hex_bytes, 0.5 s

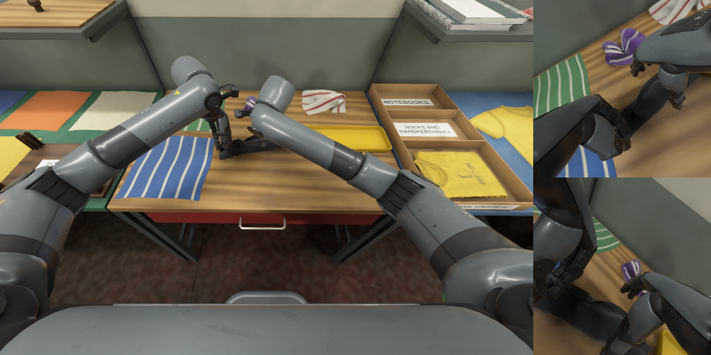R -21 469 511, -4 100 -4, -18 3 98, 94, tips 17 -9 123, 29 102 125, 6 102 125, -17 101 121. L -127 460 452, 16 88 -45, 6 -46 -89, 3, tips 17 -37 123, 24 -57 124, 6 -57 124, -14 -57 121. Base. Head 0 55. Camera 1304, 0 82 57, 100 0 0

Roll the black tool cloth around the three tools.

7EF8129337AE7D47D5069800800800800800800800800800800800800800800800800800800F75800800800800800800800800800800800800800800800800800
